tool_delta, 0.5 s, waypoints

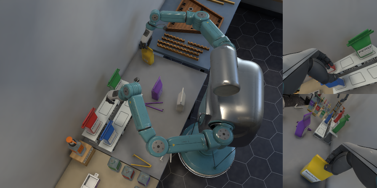R -54 1467 1100, 0 100 0, -69 0 -73, 3, tips 15 37 124, 21 54 126, 4 55 125. L -210 1292 614, 1 100 1, 98 -1 -19, 28, tips 15 -25 125, 21 -69 126, 4 -68 125. Base. Camera 1641, -6 89 45, 100 6 0

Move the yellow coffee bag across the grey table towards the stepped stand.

R505508478500500504497t501510497i499493497m500497499 L500500500t499501500i500500500m500500500 B500500500
